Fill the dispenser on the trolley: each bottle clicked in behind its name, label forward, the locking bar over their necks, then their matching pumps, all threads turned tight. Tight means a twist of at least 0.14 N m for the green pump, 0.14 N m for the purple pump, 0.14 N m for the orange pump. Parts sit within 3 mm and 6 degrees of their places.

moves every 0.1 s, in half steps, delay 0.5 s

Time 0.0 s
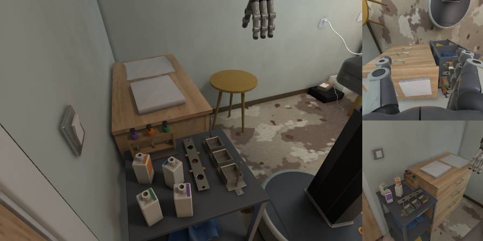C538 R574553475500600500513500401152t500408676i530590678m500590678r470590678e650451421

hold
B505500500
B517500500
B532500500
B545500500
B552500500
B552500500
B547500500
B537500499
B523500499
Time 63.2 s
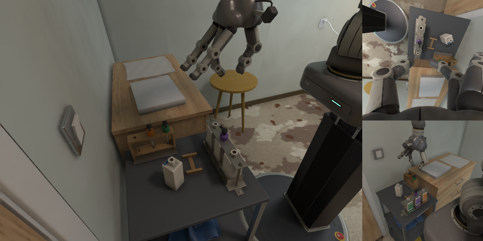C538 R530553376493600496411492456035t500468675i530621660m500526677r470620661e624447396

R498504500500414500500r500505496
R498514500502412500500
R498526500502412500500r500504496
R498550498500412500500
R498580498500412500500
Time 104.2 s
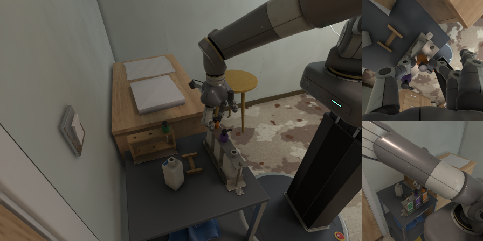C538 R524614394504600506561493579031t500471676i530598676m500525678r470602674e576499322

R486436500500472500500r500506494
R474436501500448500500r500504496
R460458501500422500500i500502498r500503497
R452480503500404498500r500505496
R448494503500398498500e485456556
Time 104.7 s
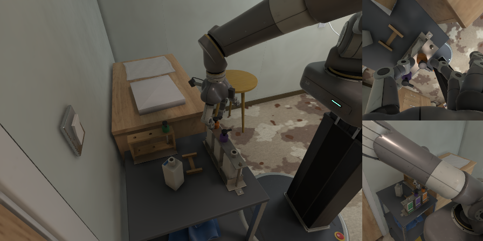C538 R524610394504600506560493580038t500468676i530617663m500529678r470620662e577497322

R448498503500400500500e483464556
R450500501500400502500r500501499e481464560
R450500501500398502500e480466566
R448500503500398500500e478472567
R448498503500400500500e476480567
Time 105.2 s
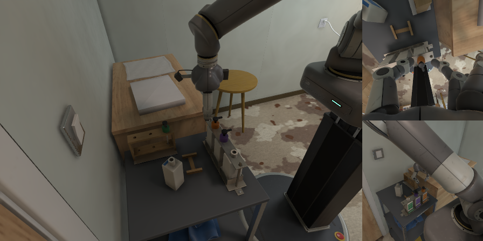C538 R515599394500600507497493600042t500467676i530624657m500532678r470623659e581482332

R448498501498400502500e474486565
R448498501498398502500
R448500503500398500500
R448500503500400500500
R448500503498400500500
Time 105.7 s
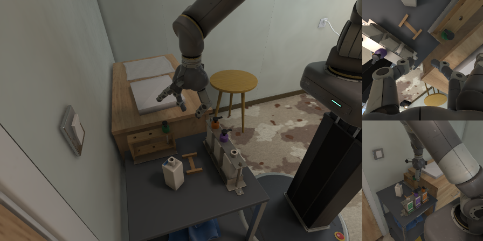C538 R500599395495600504415493553042t500467676i530625657m500532678r470625657e575474349

R450502503498402502500e465516551
R454510503498410502500e463522541
R464520501498428500500
R478526501500456500500
R490524502500480502500
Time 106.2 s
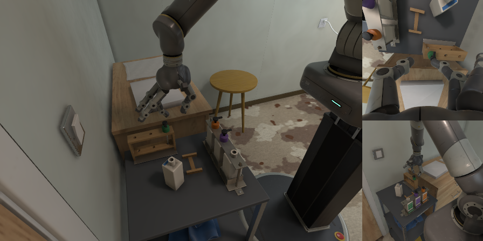C538 R486599395494600498409494459042t500467676i530625657m500532678r470625657e566472366

hold
hold
hold
hold
hold
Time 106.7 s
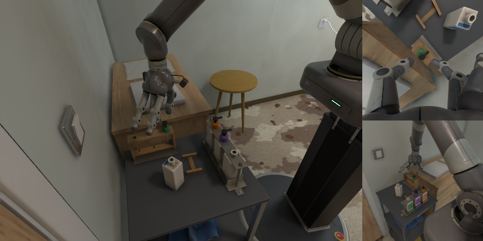C538 R476603396497600494453493412042t500467676i530625657m500532678r470625657e557478377

R502514498500498500500
R502528498500494500500
R502544500
R500550502t500504500m500496500
R500546502t500512500m500488500
R500530500m500488500
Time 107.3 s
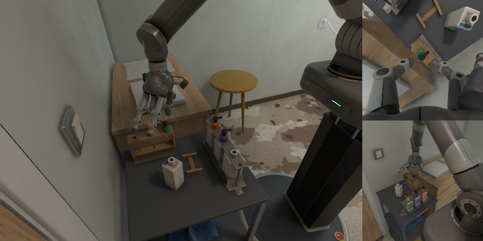C538 R476604396497600494454493412042t500467676i530625657m500532678r470625657e556478377

R500514498t500502499m500497499
Rt500504499i500496503m500494498r500497503
Rt500506498i500493506m500489496r500493506
R500502500t500507498i500492506r500493506
Rt500507498i500492506m500489497r500492506
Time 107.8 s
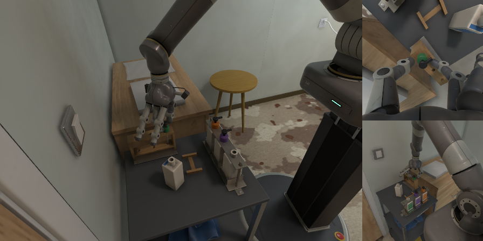C538 R476615396497600494456493411035t500470676i530625657m500528678r470625657e552483378

Ri500492506r500492506
R500498500t500507498i500492505r500492506
R500484500i500492505r500492505
R500462500i500492505r500492505
R500426500i500492505r500492505e530468491
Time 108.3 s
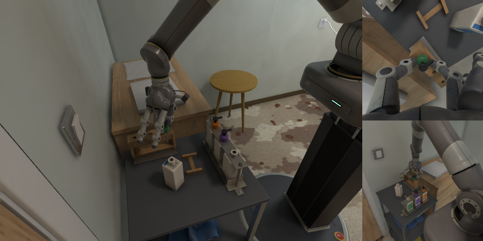C538 R476617395497600494456493411025t500475675i530619662m500523678r470620662e551484378

R502400500i500492504r500492505
R504394498i500492504r500493504
R512404492500496498500i500493504r500496502
R539424475500486498500
R571442454500476498500i500497502r500498500
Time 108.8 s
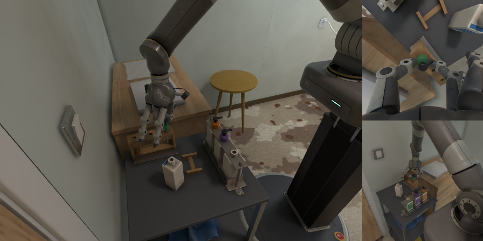C538 R476613395497600494456493411024t500475675i530607669m500522678r470607670e553482378

R593462438502470498500
R602478434502466498500r500497501
R606492432500464498500
R606498430500464498500
R606500432500466498500
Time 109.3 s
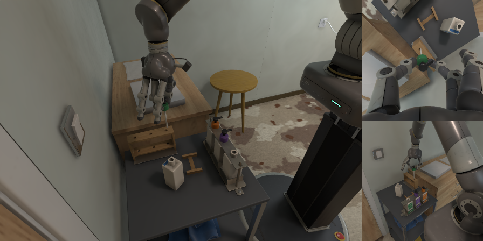C538 R480588393497600493460492409024t500475675i530596676m500522678r470599675e566469377

R606502430500466498500
R601506436500466498500
R591510442500470498500
R565514458500478498500
R537514475500488498500
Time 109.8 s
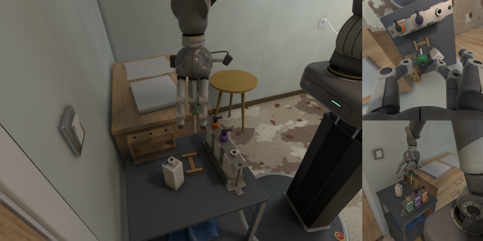C538 R508582375498600493491493401024t500475675i530595676m500522678r470596676e589455378

R516508488
R504502496
hold
hold
hold
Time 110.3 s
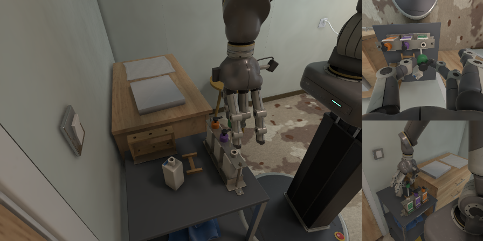C538 R533584359500600494519494402024t500475675i530595676m500522678r470596676e605450380

R498508500500498498500
R498518500500498496500
R498532500e475508479
R498546500
R502556500
R500560502
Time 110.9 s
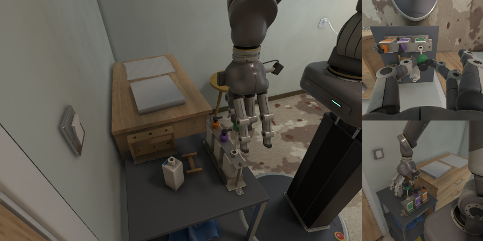C538 R535585357501600493521493402024t500475675i530595676m500522678r470596676e605450380

R500562502
R502560500
R502544500
R500528502
R500512502
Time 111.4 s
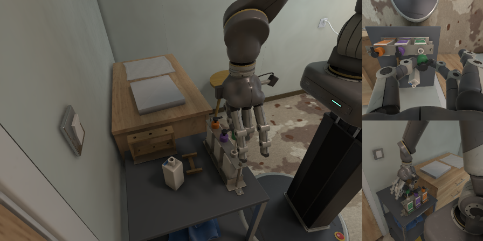C538 R535595357504600494521493403024t500475675i530595676m500522678r470596676e597453375

hold
hold
hold
R500500500
hold
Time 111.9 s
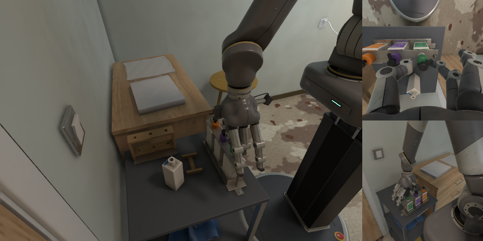C538 R535609357504600494521493403024t500475675i530595676m500522678r470596676e586458370

hold
R500502500t500511496i500501499m500484494
R500504500500500502500t500513496m500481493
R500504500500496502500i500500499r500499500
R500504500500492500500t500513496m500481493
R500504500500480500500i500499501
R498502500500468500500
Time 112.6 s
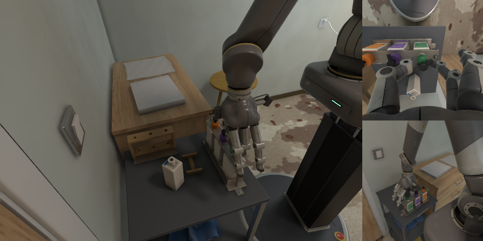C538 R535609357503600493521493403024t500475675i530595676m500522678r470596676e586458370

R498500500500456500500
R500500500500450500500e494502504
R500502498500446500500
R500502498500446500500
R500502500500448500500
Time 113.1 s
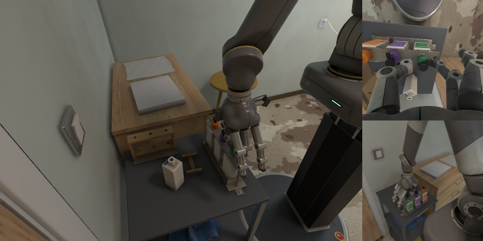C538 R535611357503600494532493406023t500476675i530595676m500522678r470595676e585458371

R500502500500452500500
R500502500500460500500
R500502500500468500500
R500504500500482500500
R500508500
